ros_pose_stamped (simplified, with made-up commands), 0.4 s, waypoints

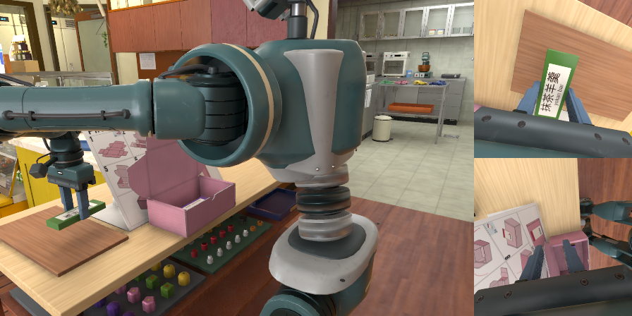R 390 -207 220, -1 7 -100, -100 -4 1, 35. L 478 242 83, 1 1 -100, 99 13 1, 45. Base. Camera -259 599 430, 56 -78 -29, -81 -58 -2
right_pose: {position: {x: 0.3896, y: -0.2070, z: 0.2203}, orientation: {x: -0.720, y: 0.694, z: 0.027, w: 0.020}}
right_gripper: {position: 0.0350}
left_pose: {position: {x: 0.4785, y: 0.2420, z: 0.0828}, orientation: {x: -0.659, y: -0.752, z: -0.004, w: 0.000}}
left_gripper: {position: 0.0446}
base: {forward: 0.0000, left: 0.0000, turn_left: 0.000}

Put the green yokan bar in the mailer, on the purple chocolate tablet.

right_pose: {position: {x: 0.3896, y: -0.2068, z: 0.2202}, orientation: {x: -0.719, y: 0.694, z: 0.027, w: 0.020}}
left_pose: {position: {x: 0.3661, y: 0.2339, z: 0.1131}, orientation: {x: -0.672, y: -0.740, z: -0.002, w: 0.003}}
left_gripper: {position: 0.0426}
base: {forward: 0.0000, left: -0.0002, turn_left: 0.000}
